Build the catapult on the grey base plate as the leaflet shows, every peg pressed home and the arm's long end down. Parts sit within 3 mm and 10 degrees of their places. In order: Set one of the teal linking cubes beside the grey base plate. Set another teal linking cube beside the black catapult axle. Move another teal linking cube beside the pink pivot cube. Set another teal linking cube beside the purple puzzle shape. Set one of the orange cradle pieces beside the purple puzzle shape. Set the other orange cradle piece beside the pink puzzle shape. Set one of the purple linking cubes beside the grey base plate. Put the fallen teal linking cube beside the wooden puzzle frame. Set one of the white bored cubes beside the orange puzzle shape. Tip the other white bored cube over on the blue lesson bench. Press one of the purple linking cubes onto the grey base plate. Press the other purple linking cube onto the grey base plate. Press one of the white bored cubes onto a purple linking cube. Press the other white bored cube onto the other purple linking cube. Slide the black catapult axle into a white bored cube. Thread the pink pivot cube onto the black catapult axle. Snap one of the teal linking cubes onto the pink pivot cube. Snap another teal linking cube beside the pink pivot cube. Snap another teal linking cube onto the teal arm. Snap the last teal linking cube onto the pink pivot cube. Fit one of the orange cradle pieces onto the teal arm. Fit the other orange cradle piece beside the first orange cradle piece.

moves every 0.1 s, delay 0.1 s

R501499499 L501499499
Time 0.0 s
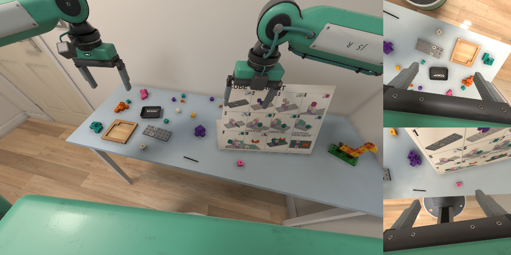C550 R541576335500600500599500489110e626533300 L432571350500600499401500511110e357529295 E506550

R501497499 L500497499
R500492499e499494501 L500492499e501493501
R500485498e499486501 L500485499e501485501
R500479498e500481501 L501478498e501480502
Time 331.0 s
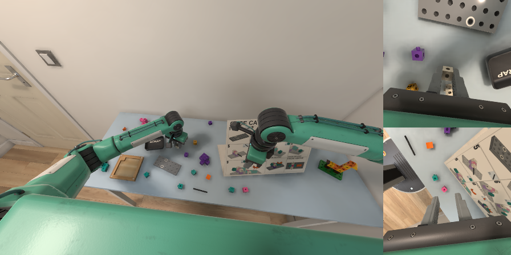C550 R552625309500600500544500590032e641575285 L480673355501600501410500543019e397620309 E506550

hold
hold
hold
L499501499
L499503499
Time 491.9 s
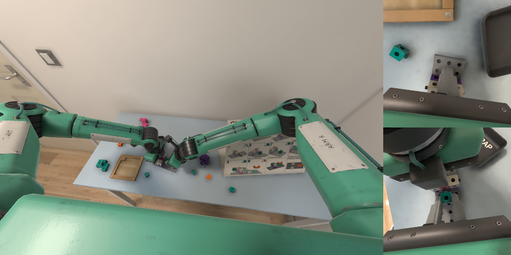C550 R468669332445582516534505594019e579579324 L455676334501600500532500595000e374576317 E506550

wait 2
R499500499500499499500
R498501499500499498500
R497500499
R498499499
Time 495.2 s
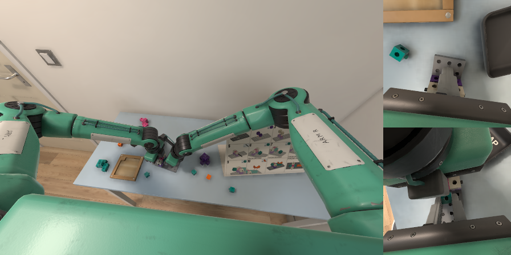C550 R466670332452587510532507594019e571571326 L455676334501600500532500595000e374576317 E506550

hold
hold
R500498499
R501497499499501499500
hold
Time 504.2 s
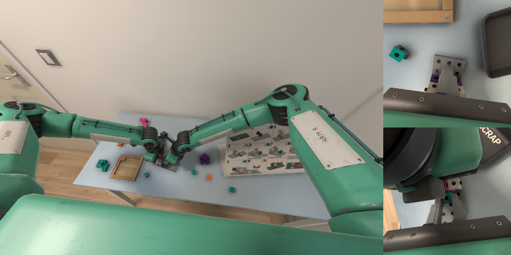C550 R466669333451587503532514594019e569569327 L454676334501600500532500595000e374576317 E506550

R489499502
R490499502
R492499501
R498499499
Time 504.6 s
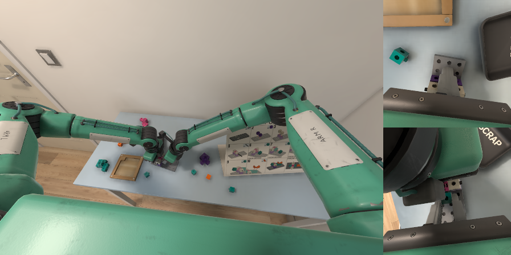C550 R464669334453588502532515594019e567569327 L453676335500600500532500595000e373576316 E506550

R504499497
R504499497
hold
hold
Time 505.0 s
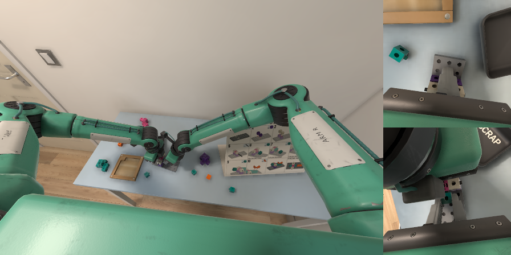C550 R466669333451587503532515594019e569569327 L455676334501600500532500595000e374576317 E506550

hold
hold
R499499499499500501500
R496499500
R492499501e490499501
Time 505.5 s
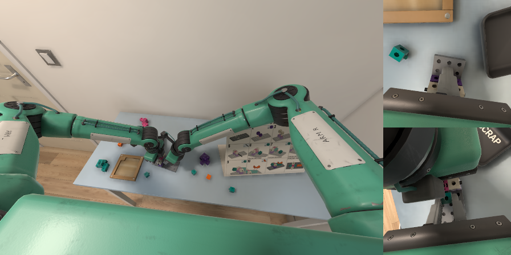C550 R466669333451587502532515594019e569569327 L455676334501600500532500595000e374576317 E506550

R489499502e487500501
R487499503e490505500
hold
hold
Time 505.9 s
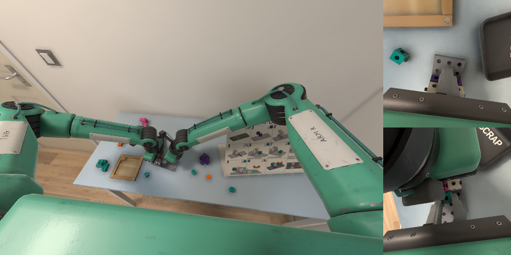C550 R464669334452588501532516594019e567568327 L453676335500600500532500595000e373575316 E506550

R499499499
R505499497
R504499497
hold
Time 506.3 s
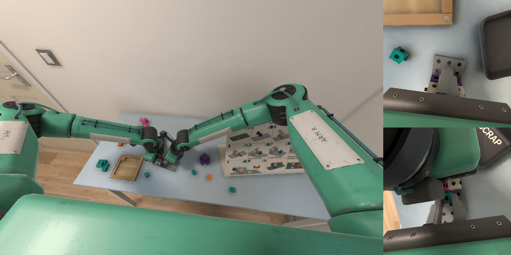C550 R465669333451587502532516594019e569569327 L454676335501600500532500595000e374576317 E506550

R500499498
hold
hold
hold
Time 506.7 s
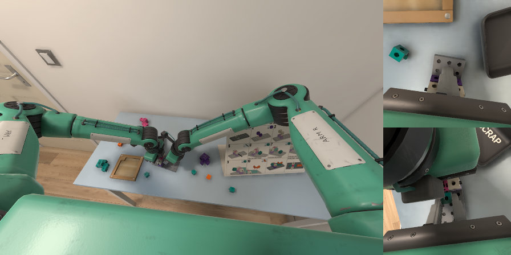C550 R466669333451587502532516594019e569569327 L455676334501600500532500595000e374576317 E506550

R499499499
R495499500
R491499502
R487499503500500501500
R486499503
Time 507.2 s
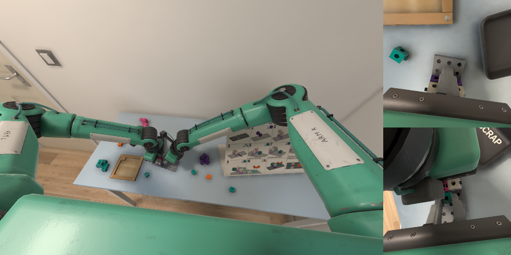C550 R465669334452588501532516594019e568569327 L453676335501600500532500595000e373576317 E506550

R487499502
R490499501
R498499499e500501500
R505499496
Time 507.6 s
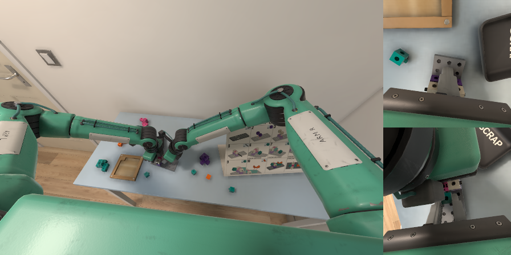C550 R464669334453588501532516593019e566569327 L453676335500600500532500595000e373575316 E506550

R505499496
hold
hold
hold
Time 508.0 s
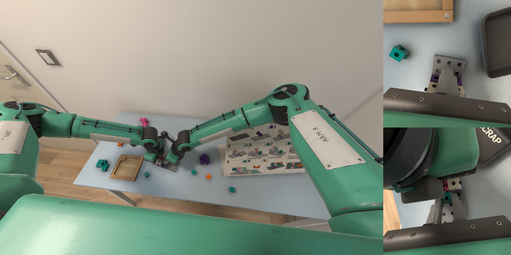C550 R466669333451587502532516593019e569568327 L455676334501600500532500595000e374576317 E506550

R500499499
R499499499
R495499501499500501500
R490499502
R486499503
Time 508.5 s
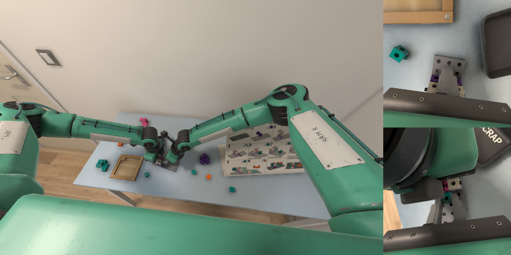C550 R465669333451587500532517593019e569569327 L454676335501600500532500595000e373576317 E506550

R484500504
R485500503
R489499502 L510500495500501499500
R498499499
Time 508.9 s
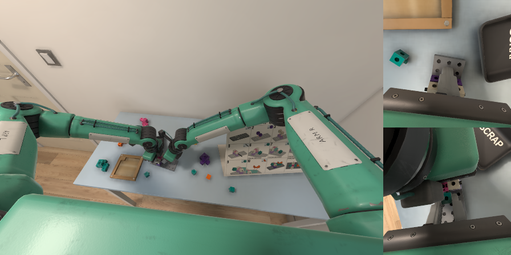C550 R463669334453588500532517593019e566569327 L452676336500600500531500595000e373575316 E506550

R507499496
R506499496
R502499497e500498500
Re498499500
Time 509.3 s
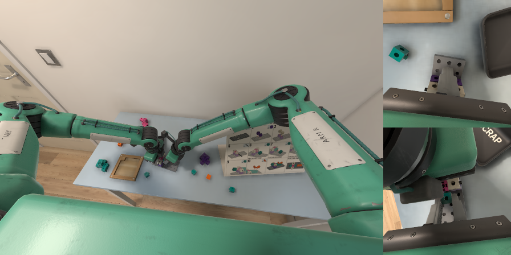C550 R466669333450587501532517593019e569569327 L454676334501600500532499595000e373576317 E506550

hold
hold
R506499497501500500500 L502500499
R512499495502500500500 L502499499
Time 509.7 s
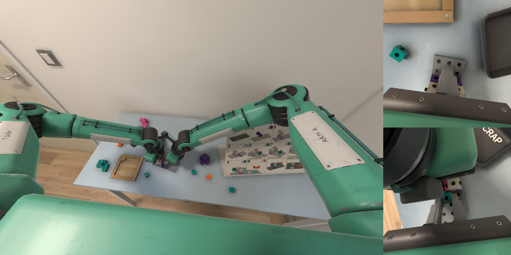C550 R466670333450587501532517593019e569569327 L455676334501600500532499595000e374576317 E506550

R514500494505500499500 L499494500
R512500494508500498500 L497486500500500501500
R511499495509500497500 L497478500
R510499495509500497500 L499474499
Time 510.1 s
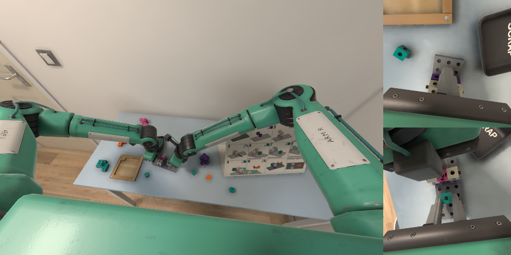C550 R471670331452587509532508594019e573569326 L454673334501600500532500595000e373575316 E506550

R510500495509500498500 L504473498
R509500497508500498500e507507498 L509476496
R505499498e501501500 L514485495
Re498498501 L516495494
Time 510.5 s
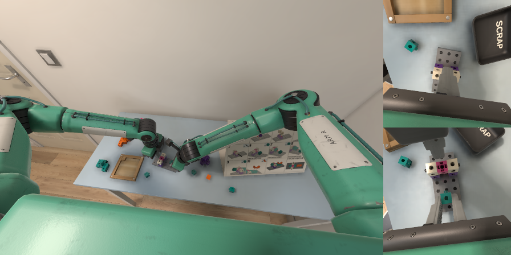C550 R475670330455587519532496595019e578572325 L456662334501600500532500595000e371570316 E506550

L511499496
hold
hold
hold
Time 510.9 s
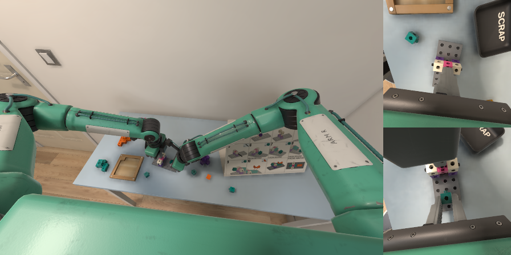C550 R475669330455587519532496595019e577571325 L459661333500600500532500595000e374570318 E506550

R501499499 L501503498501500500500
L502507499
L502508499
L501506499
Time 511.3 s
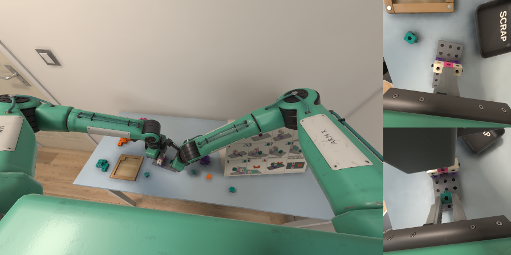C550 R475669330455587519532496595019e577571325 L460663333501600501532499595000e374571318 E506550

L501504499
L501503499
L501505499e503501502
L501507499e503502502
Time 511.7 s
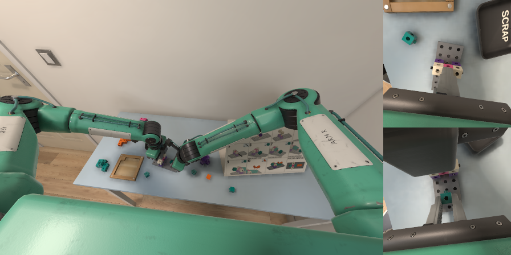C550 R475669330455587519532496595019e577571326 L460665333501600501532499595000e375572318 E506550

L501508499e503503502
L501510499
L501512499
L501513499
